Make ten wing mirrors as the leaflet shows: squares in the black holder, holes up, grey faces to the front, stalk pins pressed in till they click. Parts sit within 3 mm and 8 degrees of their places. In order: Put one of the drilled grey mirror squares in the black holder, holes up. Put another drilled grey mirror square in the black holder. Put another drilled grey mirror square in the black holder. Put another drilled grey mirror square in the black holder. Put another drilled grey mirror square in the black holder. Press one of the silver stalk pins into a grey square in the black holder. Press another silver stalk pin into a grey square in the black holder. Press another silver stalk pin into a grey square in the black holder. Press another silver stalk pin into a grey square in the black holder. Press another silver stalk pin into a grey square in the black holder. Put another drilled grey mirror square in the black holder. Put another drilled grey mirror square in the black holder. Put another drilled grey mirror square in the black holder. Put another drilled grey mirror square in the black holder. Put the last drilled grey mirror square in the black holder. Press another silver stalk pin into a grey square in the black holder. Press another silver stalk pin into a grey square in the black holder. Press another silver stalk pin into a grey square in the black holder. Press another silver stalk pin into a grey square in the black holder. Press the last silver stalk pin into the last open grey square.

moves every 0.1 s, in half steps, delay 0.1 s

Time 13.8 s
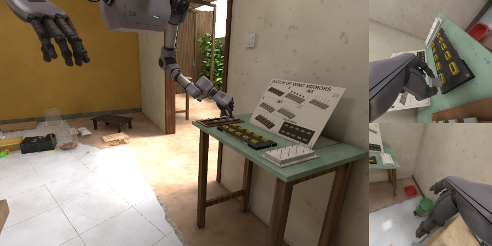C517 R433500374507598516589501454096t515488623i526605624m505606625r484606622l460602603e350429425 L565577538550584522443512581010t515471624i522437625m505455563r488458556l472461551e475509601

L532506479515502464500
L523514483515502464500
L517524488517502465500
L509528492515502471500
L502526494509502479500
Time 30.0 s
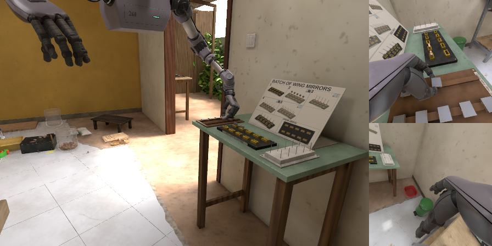C517 R433500374507598517589501454096t515488623i526605624m505606625r484606622l460602603e350429425 L565586564463591484444492583010t514472624i522437625m505456570r489460562l473463556e525483626

L503474460509498469500
L508484451513498467500m500500497r500499497l500499498
L515492441515498464500
L519496433515498461500m500500497r500499498l500499498
L517496432515498461500
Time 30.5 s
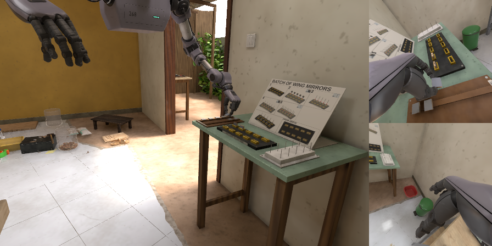C517 R433500374507598517589501454096t515488623i526605624m505606625r484606622l460602603e350429425 L568580553491599495443499582010t514472624i522437625m505456565r488459558l473462553e511489626

L517496435517498462500m500499498r500499499l500499499
L518498438515498464500
L516500437515500464500
L516500434517500462500r500499499l500499499
L517498435515498464500
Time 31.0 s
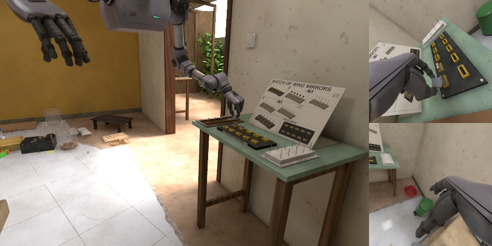C517 R433500374507598517589501454096t515488623i526605624m505606625r484606622l460602603e350429425 L575578537524597509443507582010t514472624i522437625m505455563r488458556l472461552e494509606

L517496435515498461500
L517498435515500461500
L516500437517500462500
L518498438515500464500
L518500438515500464500
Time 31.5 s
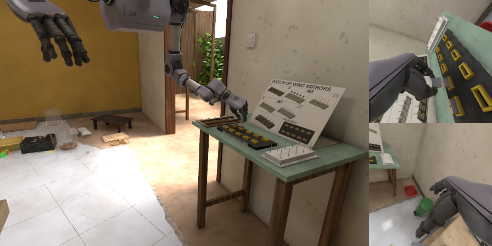C517 R433500374507598516589501454096t515488623i526605624m505606625r484606622l460602603e350429425 L580577521553582522445513582010t514472624i522437625m505455563r488457555l472460551e486518583

L514510445515500464500
L512522459514500465500
L507530475512500469500
L504530488508502476500
L501520498505502486500
